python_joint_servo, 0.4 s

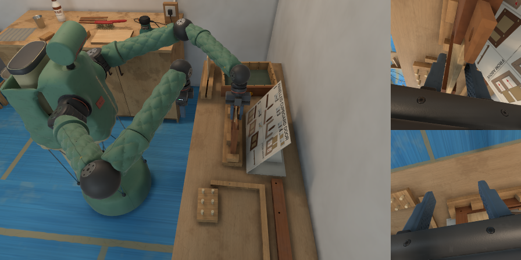R joints 119 51 -95 119 114 -97 72, 621 -201 302, 0 0 -100, 8 100 0, 66. L joints 107 12 -99 74 -62 74 -35, 863 -175 226, -3 -32 -95, 100 -8 0, 30. Torso joints 499. Base. Camera 721 -1030 1096, -4 66 -75, 100 3 -3
right.servo_j([2.077, 0.898, -1.656, 2.074, 1.988, -1.690, 1.263])
right.gripper.move(0.066)
left.servo_j([1.875, 0.201, -1.726, 1.294, -1.082, 1.290, -0.611])
left.gripper.move(0.030)
torso.move(0.499)
base.move(0.000, 0.000, 0.000)

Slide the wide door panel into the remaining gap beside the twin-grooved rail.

right.servo_j([2.078, 0.896, -1.656, 2.073, 1.989, -1.691, 1.265])
left.servo_j([1.943, 0.283, -1.695, 1.383, -1.048, 1.340, -0.583])
